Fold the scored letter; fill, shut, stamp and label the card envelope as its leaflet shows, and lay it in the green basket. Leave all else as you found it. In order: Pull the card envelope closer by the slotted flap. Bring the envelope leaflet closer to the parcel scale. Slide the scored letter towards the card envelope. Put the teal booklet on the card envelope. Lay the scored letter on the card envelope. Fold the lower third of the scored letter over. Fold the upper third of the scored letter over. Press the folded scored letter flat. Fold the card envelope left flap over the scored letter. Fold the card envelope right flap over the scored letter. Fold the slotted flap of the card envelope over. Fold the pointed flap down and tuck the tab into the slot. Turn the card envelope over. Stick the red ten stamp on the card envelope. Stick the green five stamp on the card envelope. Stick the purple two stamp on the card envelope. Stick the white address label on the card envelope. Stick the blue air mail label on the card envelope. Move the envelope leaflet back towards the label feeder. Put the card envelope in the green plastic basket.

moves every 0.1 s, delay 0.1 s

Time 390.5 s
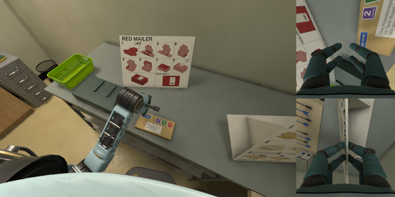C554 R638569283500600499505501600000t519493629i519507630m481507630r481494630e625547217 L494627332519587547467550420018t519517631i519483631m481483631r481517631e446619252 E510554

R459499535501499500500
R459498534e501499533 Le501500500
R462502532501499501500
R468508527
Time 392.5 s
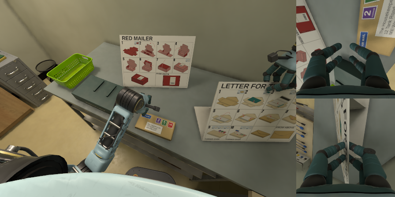C554 R617585325499597475503525597000t519493629i519507630m481507630r481494630e615544263 L494627331519586547467550420018t519517631i519483631m481483631r481517631e447618252 E510554

hold
hold
R500500498500500500500
hold
hold
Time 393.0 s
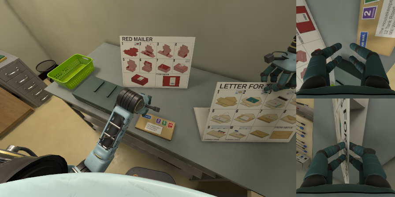C554 R617587326499597474503526597000t519493629i519507630m481507630r481494630e614545264 L494628331519586547467550420018t519517631i519483631m481483631r481517631e447619251 E510554

Rt500509496m500476486
Rt500516492i500471481m500468477r500530479 Le492502509
Rt500521487i500464472m500461468r500537470 L500499499e474501523
Rm500461467r500537469 Le457496537
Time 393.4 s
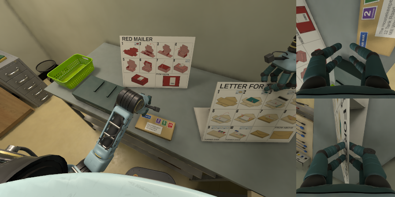C554 R617586326499597474503526596000t519494629i519507630m481507630r481494630e614545264 L495627331519586547467550420018t519517631i519483631m481483631r481517631e443619254 E510554

R499500499t500521487i500464471 Le449489544
Le449482547
Le452476547
Le456470547
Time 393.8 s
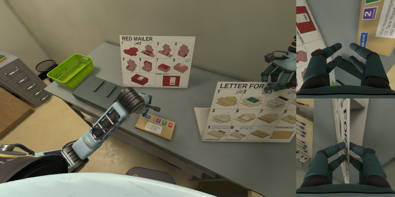C554 R617586326499596474503526596000t519494628i519507630m481507630r481495630e614545264 L495627331518586547467551420018t519517631i519483631m481483631r481517631e426614269 E510554

Le461465546
Le466461544
Le471458541
Le476456539
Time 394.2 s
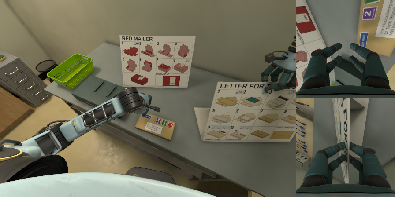C554 R617586325499596474503526596000t519494628i519507630m481507630r481495630e615545264 L495627331518586547467551420018t519517631i519483631m481483631r481517631e414601285 E510554

Le481454536
Le485453533
Le490453530
Le494452528
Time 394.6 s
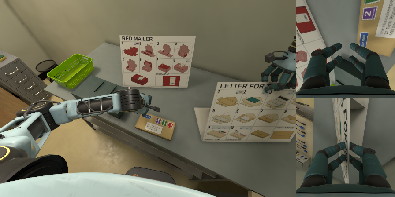C554 R617586325499597474503526596000t519494628i519507630m481507630r481495630e615545264 L495627331519586547467551420018t519517631i519483631m481483631r481517631e409585297 E510554

R499500498t500513493i500476485m500473482r500525484 L500500497498500500500t500509500i500490500m500490500r500509500e499458524
Rt500502499i500496498m500495498r500505498 L503502493494500502500t500521500i500479500m500478500r500521500e507473518
Rt500498500i500502500m500502500r500498500 L507503488491500503500t500531500i500469500m500468500r500531500
Rt500496500i500503500m500503500r500496500 L510504485489500504500t500536500i500463500m500463500r500537500
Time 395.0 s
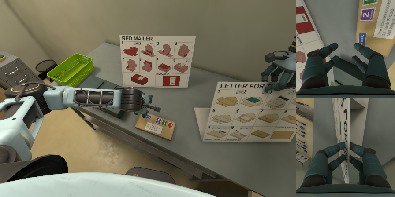C554 R617586325499597474503526596000t519493629i519509630m481509631r481493630e615545264 L496628329517589543467546418056t519537632i519465632m481465632r481535632e410575303 E510554

R500496500t500491501i500508500m500508500r500490500 L511504484488500504500i500469499m500470500r500531499
R499483502501500500500t500477502i500523500m500523499r500475500e495486505 L511504485488500505500t500517499m500481499
R499469503502500500500t500474502i500532499m500532499r500472501e493475503 L511504485488500505500m500491499
R498460498505500500500i500522500m500522500e498471496 L511505485489499504500
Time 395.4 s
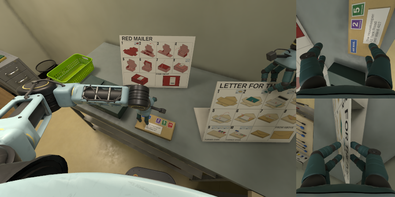C554 R617582326499597475503525597040t519472631i519528631m481529631r481473631e613541264 L500629324512595529465532412112t519565631i519436631m481435631r481564631e416576306 E510554

R495461488507500499500t500490500i500510500m500510500e506476482 L510505485489499504500
R489469471508500499500m500501500 L511505484488499504500i500499500
R483479457509500500500 L511504484488500504500
R479487448508500500500 L511504484488500504500
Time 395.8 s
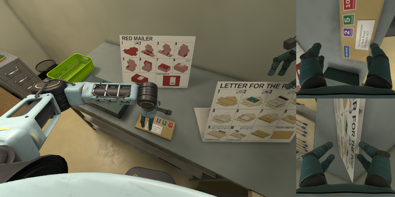C554 R615570319500599484503516599060t519462631i519538631m481538631r481462631e619535253 L504631318506599516464517408112t519566631i519434631m481434631r481565631e424577308 E510554

R477491445508500501500 L511505484489500504500
R476493444507500501500 L511505485489500504500
R475493444507500501500 L509505487490500504500
R475494444507500500500
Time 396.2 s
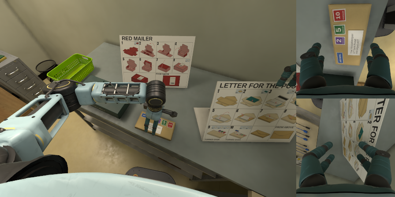C554 R607568301500600495503505600060t519462631i519538631m481538631r481462631e625540234 L507633313501600502464503407112t519566631i519434631m481434631r481565631e430579309 E510554

R478494451506500500500
R486496468
R493498485 L499499499
hold
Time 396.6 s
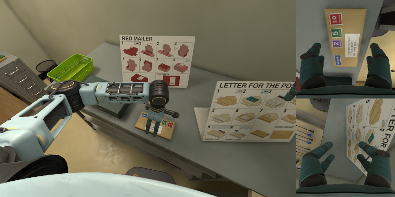C554 R601566288501600501503499600060t519462631i519538631m481538631r481462631e626545224 L508633313500600500464500407112t519566631i519434631m481434631r481565631e431580309 E510554

hold
hold
hold
hold
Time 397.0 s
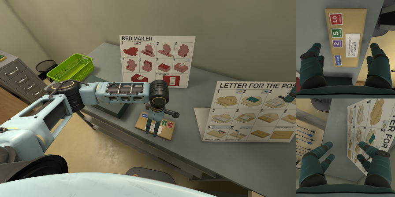C554 R601567288500600500503500600060t519462631i519538631m481538631r481462631e626545224 L508633312500600500464500407112t519566631i519434631m481434631r481565631e431579309 E510554

R498498498 L498500499
hold
L499500499
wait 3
L499510499
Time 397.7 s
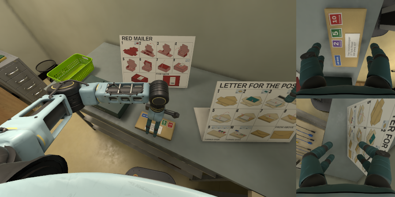C554 R601566288500600500503500600060t519462631i519538631m481538631r481462631e626545224 L508633312500600500464500407112t519566631i519434631m481434631r481565631e431580309 E510554

L499519500
L499524500
L499522500
L498519499
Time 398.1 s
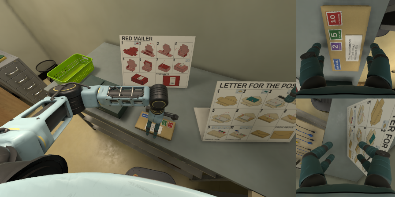C554 R601566288500600500503500600060t519462631i519538631m481538631r481462631e626545224 L508641312500600500464500407112t519566631i519434631m481434631r481565631e432582308 E510554

L499515499
L499509499
hold
hold
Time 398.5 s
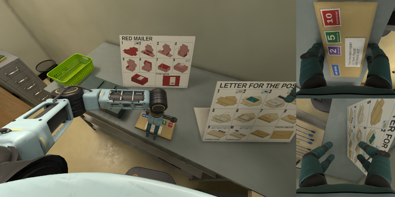C554 R601566288500600500503500600060t519462631i519538631m481538631r481462631e626545224 L508645312500600500464500407112t519566631i519434631m481434631r481565631e432584307 E510554

hold
hold
hold
L499500500
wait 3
L499499500t500488500i500512500m500512500r500488500
L499498500
L499499499t500490499i500511499m500511499r500489499
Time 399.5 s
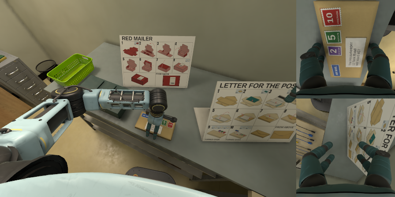C554 R601566288500600500503500600060t519462631i519538631m481538631r481462631e626545224 L508645313500600500464500407103t519559632i519440632m481440632r481560632e432584307 E510554

Lt500502500i500500501m500499500r500500501
Lt500499501i500505502m500505502r500495502
L499499499t500494502i500511503m500511503r500489503
Lt500492502i500513503m500513503r500487503
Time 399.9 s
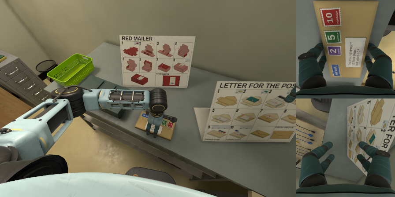C554 R601566288500600500503500600060t519462631i519538631m481538631r481462631e626545224 L508645313500600500464500407098t519557632i519443632m481443632r481557632e432584307 E510554

L499498500i500512502r500487502
L499488500m500511502e501492504
L499475500
L497461500499500498500
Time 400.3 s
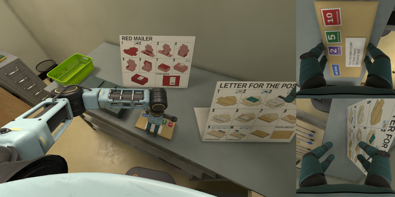C554 R601566288500600500503500600060t519462631i519538631m481538631r481462631e626545224 L508641313500600500464500407095t519556632i519445632m481445632r481556632e431582308 E510554

L493452500498501496500
L488449502496501492500
L483448504495502489500
R499499499 L480449505494502486500
